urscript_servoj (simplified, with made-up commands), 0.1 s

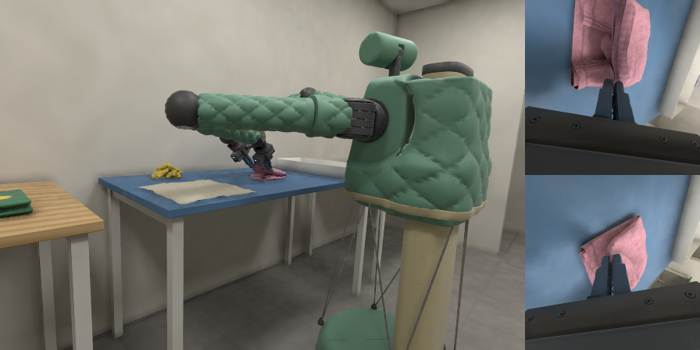R joints 108 -3 -122 80 113 -105 -108, 736 100 868, -19 -65 -73, 7 -75 65, 4. L joints 92 58 -102 131 -97 39 -106, 615 89 868, 20 -65 -73, -7 -75 65, 4. Torso joints 550. Base. Camera -431 1152 1040, 71 -69 -14, -69 -72 4
right: servoj([1.8770, -0.0473, -2.1276, 1.4001, 1.9793, -1.8352, -1.8860])
right: rq_move(246)
left: servoj([1.6129, 1.0135, -1.7855, 2.2880, -1.6891, 0.6728, -1.8561])
left: rq_move(246)
set_torso([0.550])
set_base([0.000, 0.000, 0.0000])

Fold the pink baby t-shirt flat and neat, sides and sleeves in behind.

right: servoj([1.8657, -0.0635, -2.1314, 1.3823, 1.9784, -1.8394, -1.8821])
right: rq_move(250)
left: servoj([1.5983, 1.0291, -1.7892, 2.2862, -1.6820, 0.6577, -1.8834])
left: rq_move(249)
set_base([0.000, 0.000, -0.0002])
